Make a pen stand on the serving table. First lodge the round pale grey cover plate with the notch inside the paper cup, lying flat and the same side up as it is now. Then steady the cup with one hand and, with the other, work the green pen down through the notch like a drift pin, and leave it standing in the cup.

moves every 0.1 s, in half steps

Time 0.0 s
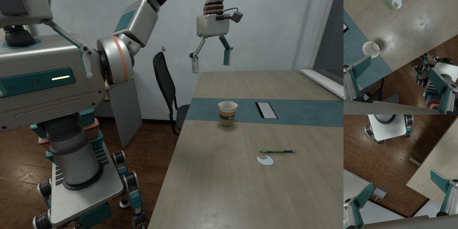C527 R434524337500600500586500552144e358471303 L535541413500600500414500448144e487467482

L500500500500500500468
L509514509e515520513
L524534524e535554533
L543560540e556588551
L558578551e554596551
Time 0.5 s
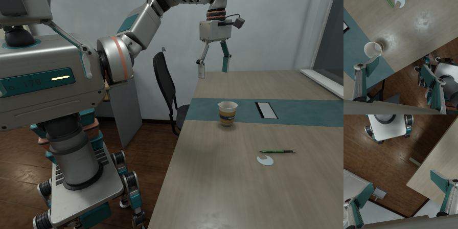C527 R434524337500600500586500552144e358472303 L539547418500600500414500448112e491474486

L563588557e545586544
L565592560
L565592562
L567594564
L567592562
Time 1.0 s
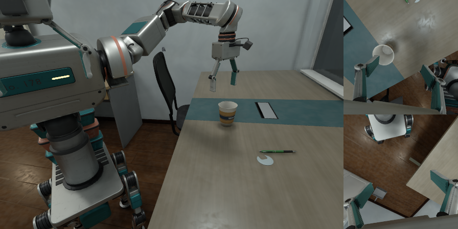C527 R434524337500600500586500552144e358471303 L553566430499600499414499448112e499489494

L565592562
L558582555
L548570546
L533548533
L519526518
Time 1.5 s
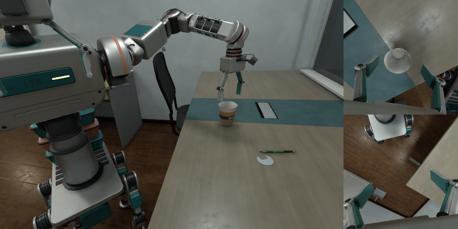C527 R434524337500600500586500552144e358471303 L563581440499600500414499448112e502498496

hold
hold
hold
L500504502
L495526510e500512506
L493552517e499518510
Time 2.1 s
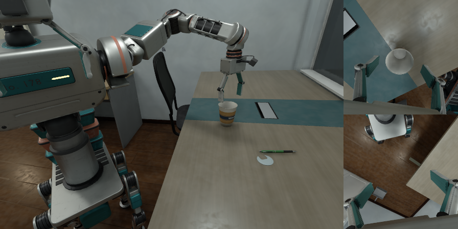C527 R434524337500600500586500552144e358471303 L564582440500600500415500448112e502499496

L493570517e503524508
L495570512
L498548506
hold
hold
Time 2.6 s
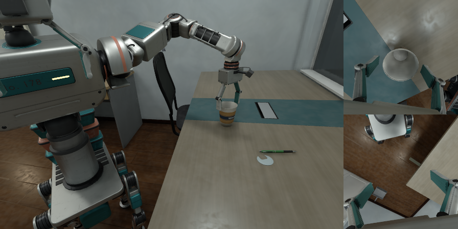C527 R434524337500600500586500552144e358471303 L562594443500600500415500448112e503503497

hold
L500500500
hold
L500500500502500500472
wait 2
L500500500500500500500
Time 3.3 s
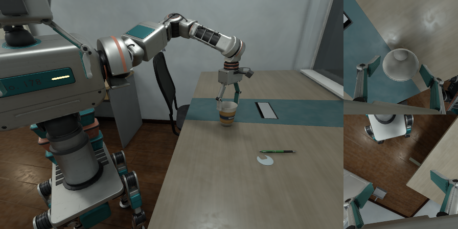C527 R434524337500600500586500552144e358471303 L562594443500600501414500448097e503502497

hold
hold
L496490496
L491470485500498500500
L477460458500494500497
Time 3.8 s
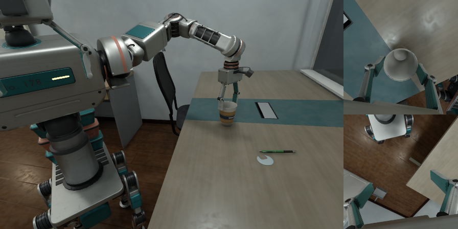C527 R434524337500600500586500552144e358471303 L562592442500600501415500448085e503502497

L460464424500488500496
L444478395500484500509e524496472
L436492380500484500500e537508465
L434498374498482500500e544516459
L432500374498482502500e552528452
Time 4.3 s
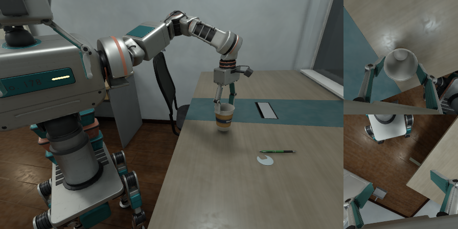C527 R434524337500600500586500552144e358471303 L552587423501600501420501440084e508501491

L432500374498482502500e559542447
L432502372500482502500
L439502385500484500500e565580441
L451500412498486500500e554596450
L465500435498490500500e543612465
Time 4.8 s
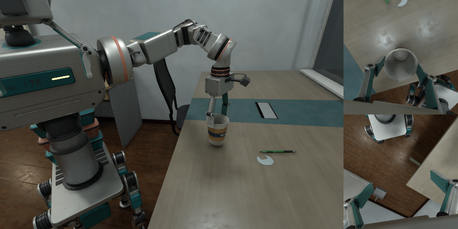C527 R434524337500600500586500552144e358471303 L538588398500600502428502431084e521514479

L472500452498490502500e535652465
L476500454498492502500e530670452
L476500450498492500500
L471498435498492498500
L462500423500490498500
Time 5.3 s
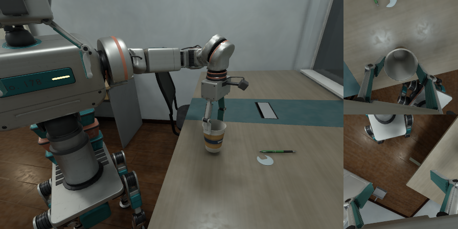C527 R434524337500600500586500552144e358471303 L533588388500600500432500426084e527543469

L453500408500488500500
L444500395500486500500
L437500384500484500500e525512374
L432498376500482500500e521490369
L434498374500482500500e515482369
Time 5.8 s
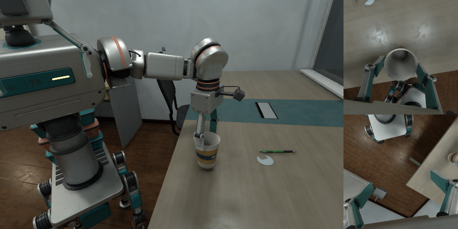C527 R434524337500600500586500552144e358471303 L521588367500600501440501420084e532550445

L434500376498482500500e505486368
L439508387498484500500e500490384
L451522410498486500500e493502411
L467534437
L483538466
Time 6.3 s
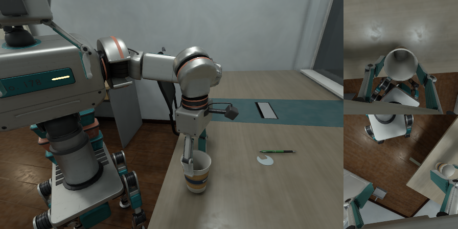C527 R434524337500600500586500552144e358471303 L510590345500600502449502414084e532548422

L491534485
L498522496
hold
hold
hold
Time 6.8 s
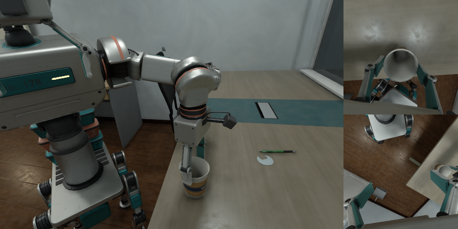C527 R434524337500600500586500552144e358471303 L509594343500600501449501414085e531551421

hold
L500502500500498500528
hold
hold
hold
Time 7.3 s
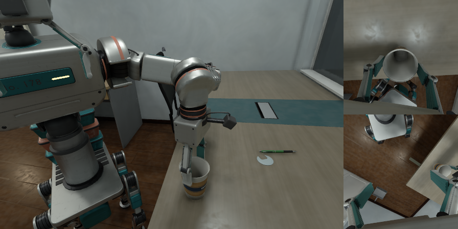C527 R434524337500600500586500552144e358471303 L509595343500600501450501413098e531551421

hold
hold
hold
L500478500
L502446502
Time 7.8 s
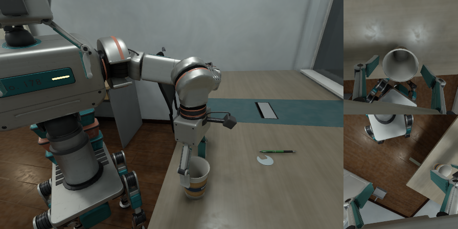C527 R434524337500600500586500552144e358471303 L509593343500600501450501413113e531551421

L519428510498496500500
L547434520500488500500
L580460533500478500500e510474545
L605482543500470502500e507488559
L618500550500466502500e505500567
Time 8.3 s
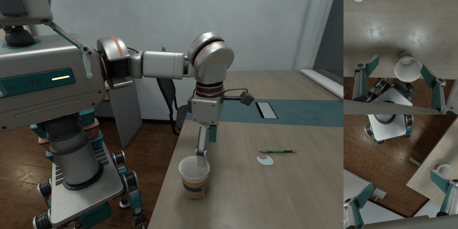C527 R434524337500600500586500552144e358472303 L522583349500600500461500408113e533543426

L624510552500464500500e503502566
L622522552500466500500e499508558
L622534552500466498500
L620546550500466498500
L616552550500466498500
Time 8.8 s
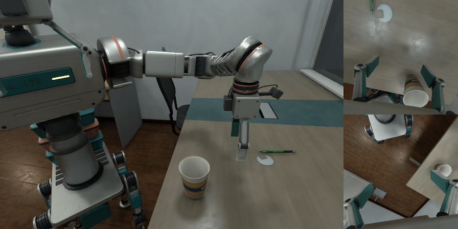C527 R434524337500600500586500552144e358471303 L547589359499600500485500401113e533545438

L614558548500468498500
L613562545498468498500
L613562545498468498500
L610562547498468498500
L601556542500472498500
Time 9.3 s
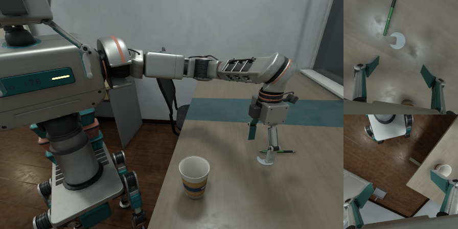C527 R434524337500600500586500552144e358471303 L570601369499600499508500400113e532548443

L583548535500476498500
L556532523500484498500
L529516510
L510506503
hold
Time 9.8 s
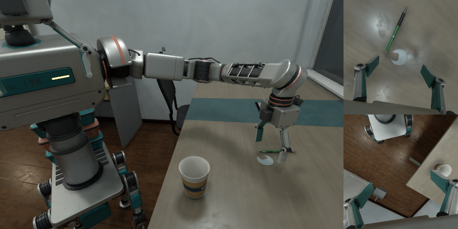C527 R434524337500600500586500552144e358471303 L580607373499600500517500401113e532550442

hold
hold
L500528498500500498460
L502552498500500498460
L502566498500500498460
L502558498500500498466e494530496
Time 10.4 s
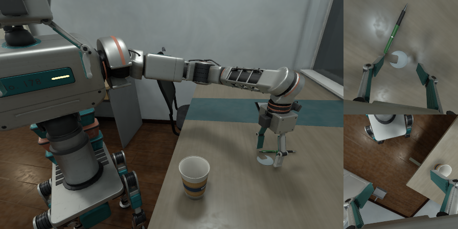C527 R434524337500600500586500552144e358471303 L580613372500600500517500401076e532553442

L502536500
L500518500500500500500
hold
hold
hold
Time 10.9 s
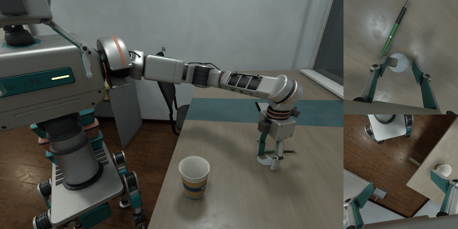C527 R434524337500600500586500552144e358471303 L580617372500600500517500401068e531555441

hold
hold
L500504500500500500490
L500504500500500500490
L500504500500500500490
L500506498500500500490
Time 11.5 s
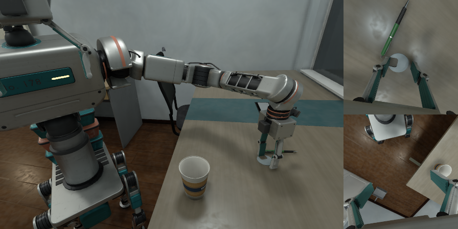C527 R434524337500600500586500552144e358471303 L580617372500600500517500401058e531555441

L500504498500500500490
L500506498500500500490
L498506500500500500490
L498506500500500500490
L500506500500500500490
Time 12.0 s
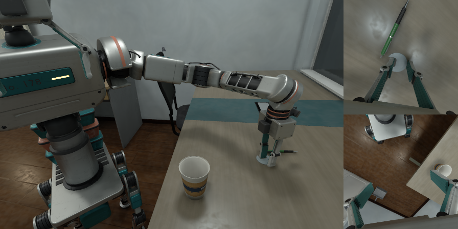C527 R434524337500600500586500552144e358471303 L580617372500600500517500401032e531555441

L500506500500500500490
hold
L500506500500500500492
hold
hold
L496482498500502500500
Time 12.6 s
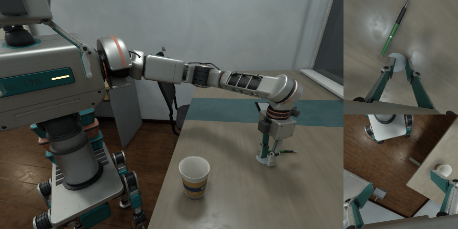C527 R434524337500600500586500552144e358471303 L580617372500600500517500401029e531555441

L490458495
L469430485500506498500
L448418478500512500500
L420422467500518500500
L407430460500520502500
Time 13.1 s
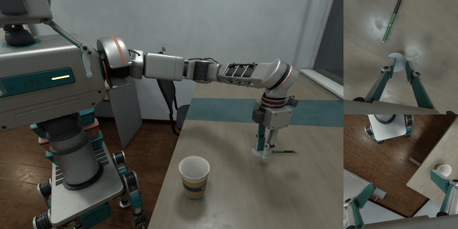C527 R434524337500600500586500552144e358471303 L571604368501600499510499401029e532551443

L395434455502522502500
L393434455502522502500
L391434455502522502500
L392436453500522502500
L390440451500524502500
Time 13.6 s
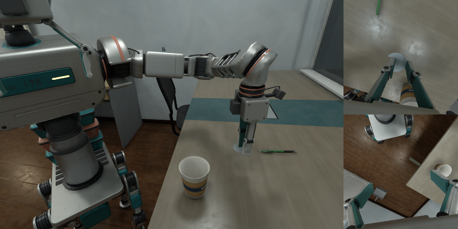C527 R434524337500600500586500552144e358471303 L549590359501600500495500400029e533546440

L388444451500524502500
L384452450502524502500
L384460450502524502500e501486442
L382470448502526502500e501482440
L384478450500526502500e499478438
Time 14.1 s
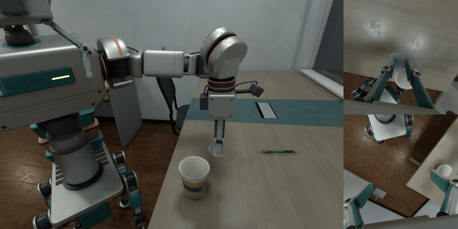C527 R434524337500600500586500552144e358471303 L525581349501600500477500403029e534542430

L397482455500522500500
L417486465500518500500
L448490478
hold
hold
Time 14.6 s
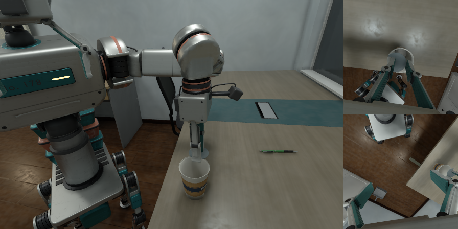C527 R434524337500600500586500552144e358471303 L512579343501600500468500405029e533538421

L498502500500500502500
hold
hold
L494526500496500502500
L486552497492500503500
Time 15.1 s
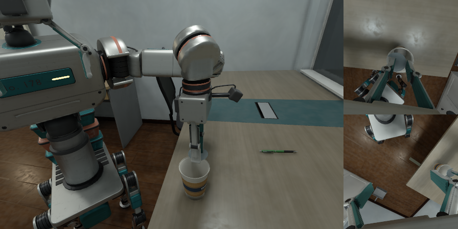C527 R434524337500600500586500552144e358472303 L511581343500600499468499405029e533538421

L482572499490500505500
L486574499490500505500e494566528
L492570499490500503500
L496566502492500503500
L500560500494500501500
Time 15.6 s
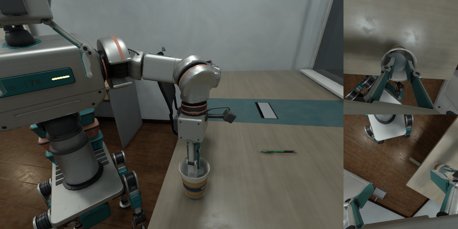C527 R434524337500600500586500552144e358471303 L509596343497600493468492406029e532550426

L500554500494500501500
L500536500
hold
hold
hold
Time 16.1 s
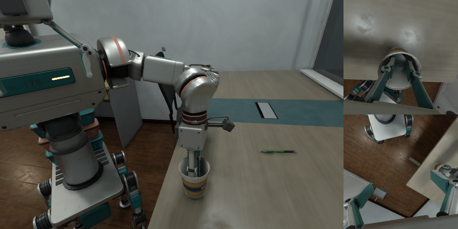C527 R434524337500600500586500552144e358471303 L509601343497599490468490406029e531555429

L500500500500500500510
L500500500500500500504
hold
hold
hold
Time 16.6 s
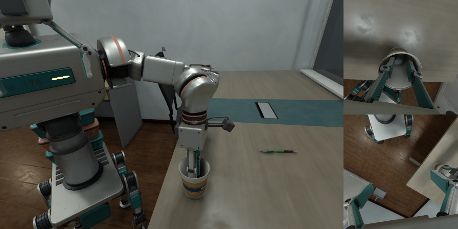C527 R434524337500600500586500552144e358471303 L509601343497599490468490406034e531555429

hold
L500496502510510497481
L501490506521524494500
L502490504519558492500
L500494502513592493500e495510467
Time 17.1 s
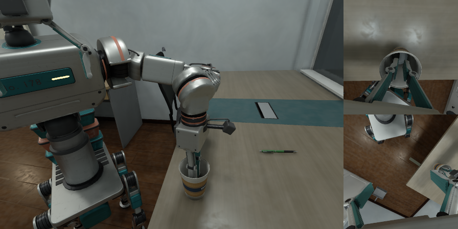C527 R434524337500600500586500552144e358471303 L509600343499600499451499413014e531553424

L500498502504616496500
L500500500500626498500
L500500500500630500500e487538491
L500500500500630500500
L500500500500632500500e491526493
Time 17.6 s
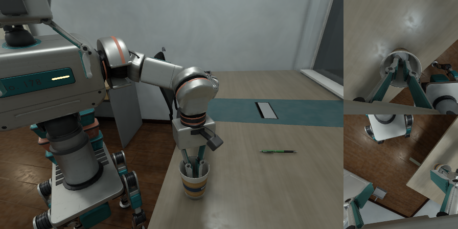C527 R434524337500600500586500552144e358471303 L509600344500600500401500484014e529559421

L500506500500624500500e498510502
L502526504496590500500
L503550506492550501500
L501562508490518503500
L501562506492504503500
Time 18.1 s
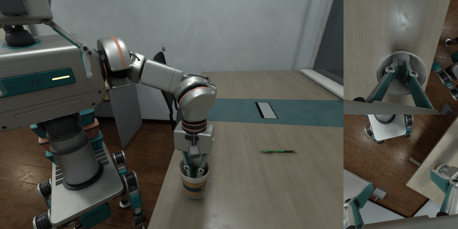C527 R434524337500600500586500552144e358472303 L509607344498600496406499533014e527566425

L500550504494500501500
L500538502
L500524500
hold
hold
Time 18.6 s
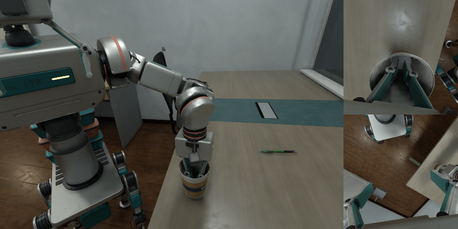C527 R434524337500600500586500552144e358471303 L509613345498600494406500533014e525571428

hold
L500476500502498498500
L500446500504498498500
L500410498506498497500
L500390498506500497500e527414466
L499384492506500497500e527400462
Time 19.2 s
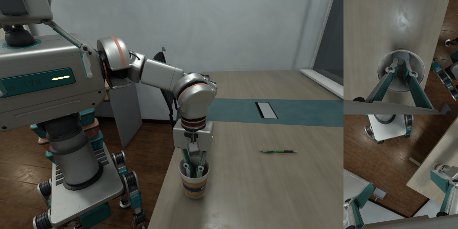C527 R434524337500600500586500552144e358471303 L509602344499600497405500532014e529562424

L497388486506500499500e522394458
L494404479e517400461
L492424477e509416467
L493454483
hold
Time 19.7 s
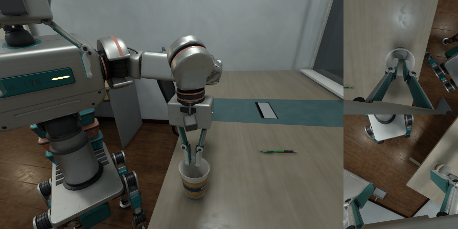C527 R434524337500600500586500552144e358471303 L508583341500600500405500532014e532544417

hold
hold
hold
R516518499508514505468 L531500519510516497540e503478508
R532538499517530509500 L563500541521532492540e507458517
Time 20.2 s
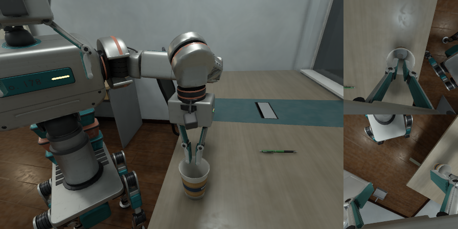C527 R435525337499600502587500549144e358472303 L510582342501600502407500536014e532542417

R550560496527548512500 L597500562529550484540e510440529
R561572495535556513500 L616502574534560481540e509438537
R565576495537562509500 L624502579534566477538e508444545
R566576497540562507500 L626504581532566473500e506456551
R571578496540562503500 L626516581531566470500e505484559
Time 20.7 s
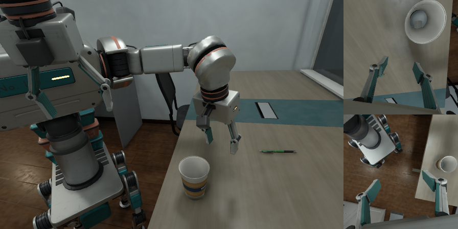C527 R447540336497596528599500510112e368487297 L534583357521596520430501572070e534531425

R571576494540562499500 L626530579527566468500e504518571
R571576494541564495500 L620546574523564466500
R569576496539564491500 L618558572519562465500
R571576496539564489500 L615562570515560463500
R571574494537562485500 L615564570513560463500
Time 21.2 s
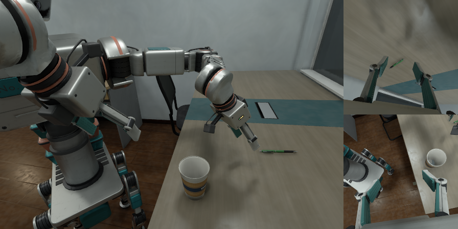C527 R462556335518585550594500466112e369510286 L558593372551584517468500595070e534539442

R571574494538562481500 L613564570509560461500
R571576492534564479500 L611562565505560462500
R573576490532564475500 L598554556503554466500
R573574490530564472500 L579542545500546472500
R573572490529564468500 L548528526499532482500
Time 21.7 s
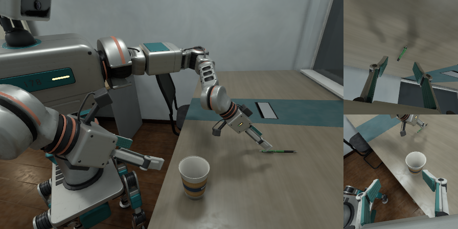C527 R477571333553567552570500428112e362535279 L579605384572569497504499600070e528540466

R569570490525562468500 L523514512
R557578493518550471500
R541588495514536477500
R522592498507522485500
R510584499 L500502500
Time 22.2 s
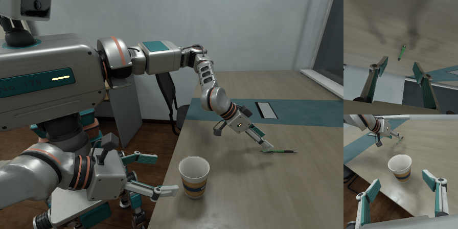C527 R487589332577551540546501411112e356555279 L580606385574567493510500600070e527538470

R502556500
hold
hold
hold
hold
R527518514 L502518502500502500462
